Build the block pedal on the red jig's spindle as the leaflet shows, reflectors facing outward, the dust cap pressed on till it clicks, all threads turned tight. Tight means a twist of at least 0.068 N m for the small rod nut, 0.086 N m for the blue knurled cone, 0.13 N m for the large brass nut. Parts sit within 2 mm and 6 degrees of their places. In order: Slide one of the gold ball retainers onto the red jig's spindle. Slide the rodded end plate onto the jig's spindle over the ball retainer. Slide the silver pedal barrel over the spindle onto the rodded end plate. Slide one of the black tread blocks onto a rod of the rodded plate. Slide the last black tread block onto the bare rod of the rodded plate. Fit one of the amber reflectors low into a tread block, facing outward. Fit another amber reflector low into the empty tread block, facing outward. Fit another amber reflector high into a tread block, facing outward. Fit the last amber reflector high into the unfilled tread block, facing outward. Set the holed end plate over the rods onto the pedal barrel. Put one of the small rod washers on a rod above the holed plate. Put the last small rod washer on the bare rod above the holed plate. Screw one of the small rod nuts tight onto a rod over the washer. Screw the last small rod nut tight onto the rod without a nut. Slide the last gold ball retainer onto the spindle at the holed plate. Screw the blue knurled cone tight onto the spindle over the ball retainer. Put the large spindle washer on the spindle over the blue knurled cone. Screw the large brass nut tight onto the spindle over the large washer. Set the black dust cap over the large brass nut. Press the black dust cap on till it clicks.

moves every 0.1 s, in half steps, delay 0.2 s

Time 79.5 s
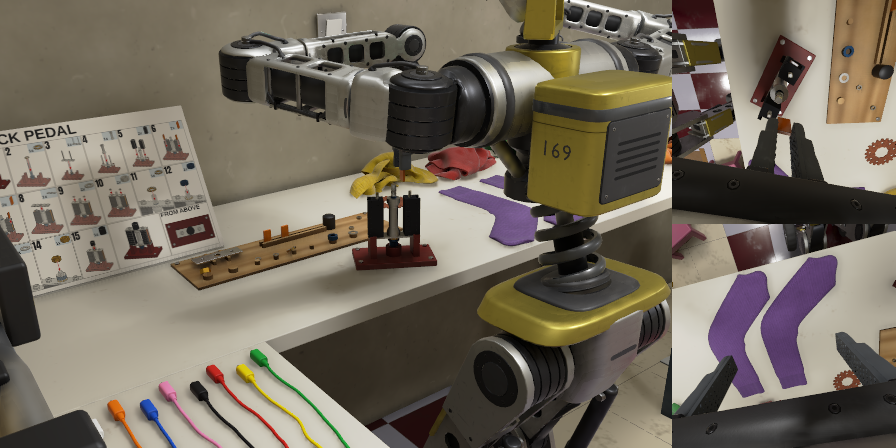C521 R596575595500600500418500443110e666540591 L532585549500600500478500598015e469535516

L508522497499506498500
L500518500
L498506501500500500500
hold
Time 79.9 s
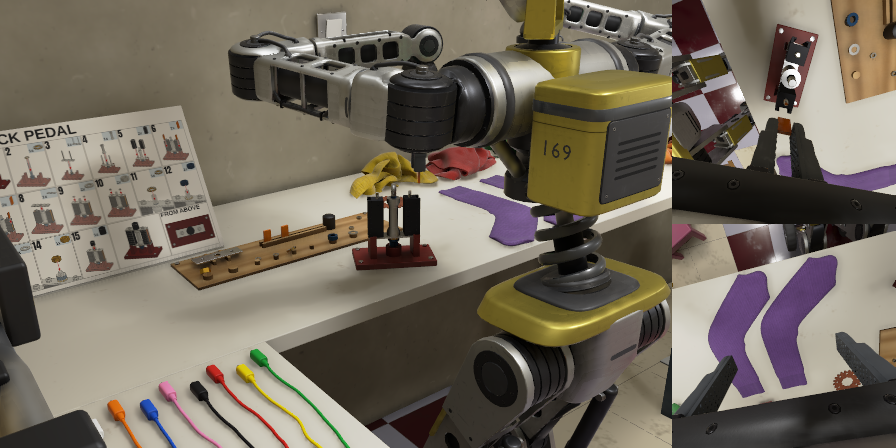C521 R596575595500600500418500443110e666540591 L535588548500600500492500600015e470537517

hold
L497514499499498504500
L497526499500496506500
L499526498
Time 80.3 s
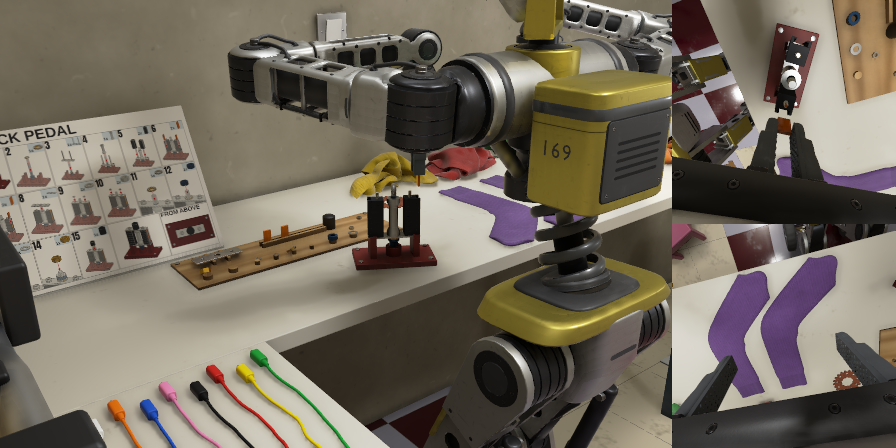C521 R596575595500600500418500443110e666540591 L535589548499600500492500600015e470538518

L499520498501500502500
L500512500
hold
hold
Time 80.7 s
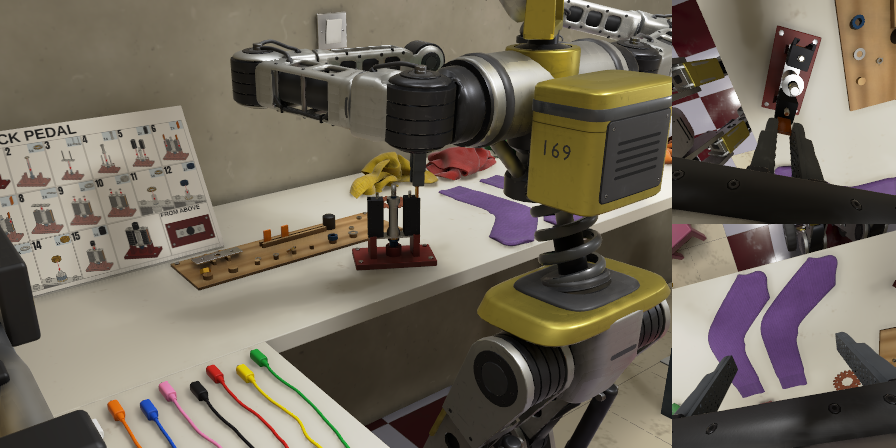C521 R596575595500600500418500443110e666540591 L535593547497600500491500600015e471540519

hold
L500510500
L500522500
L500524500
L500520500
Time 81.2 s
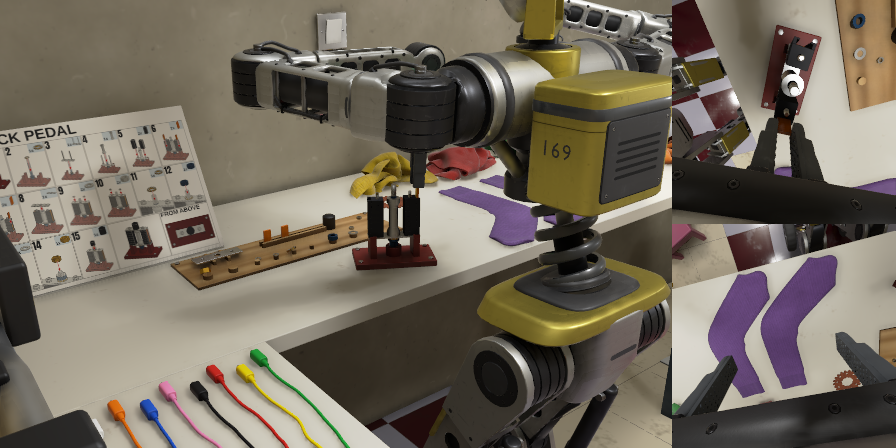C521 R596575595500600500418500443110e666540591 L535595547497600500491500600015e471541519

hold
L500504500
L500500500
hold
